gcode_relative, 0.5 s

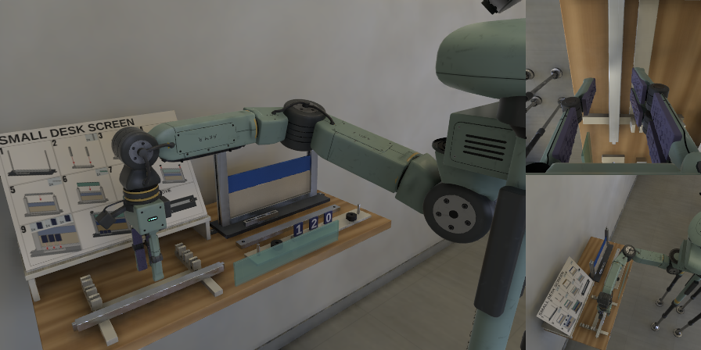R 603 447 890, 0 0 -100, 100 1 0, 42. Base. Camera -51 633 1310, 77 -54 -34, -59 -81 -3

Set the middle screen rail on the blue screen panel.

G91 G1 X2.3 Y-1.1 Z-45.9 A0.0 B0.0 C0.0 S32.2
